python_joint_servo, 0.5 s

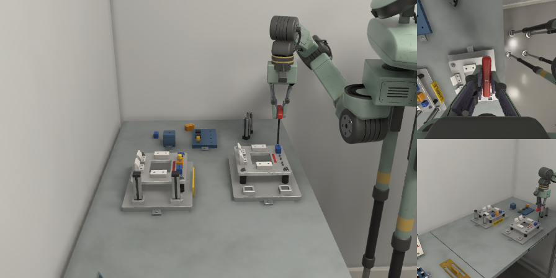R joints 71 109 -45 129 -44 109 -16, 476 8 173, 0 0 -100, -100 0 0, 14. Torso joints 569. Base. Camera 527 1350 669, 11 -91 -40, -99 -12 -1
arm.servo_j([1.238, 1.905, -0.779, 2.243, -0.776, 1.894, -0.287])
arm.gripper.move(0.014)
torso.move(0.569)
base.move(0.000, 0.000, 0.000)

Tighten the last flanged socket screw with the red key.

arm.servo_j([1.222, 1.885, -0.769, 2.248, -0.783, 1.911, -1.321])
arm.gripper.move(0.000)
